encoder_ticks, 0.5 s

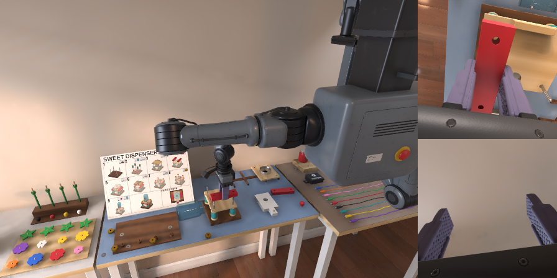R joints -10 6 1 138 -2 -20 -23, 513 -245 472, 95 6 30, 10 87 -49, 94. L joints 87 86 -114 135 -71 -18 49, 260 374 151, -1 0 -100, 100 5 -1, 31. Torso joints 507. Base. Camera -555 608 845, 88 -19 -44, -22 -98 -2
1934,2116,2060,3620,2025,1819,1783,94,3037,3023,755,3579,1242,1841,2604,31,507,0,0,2048

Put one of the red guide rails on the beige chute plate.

1934,2115,2060,3620,2025,1819,1783,94,3023,3016,748,3570,1261,1828,2601,21,507,0,0,2048
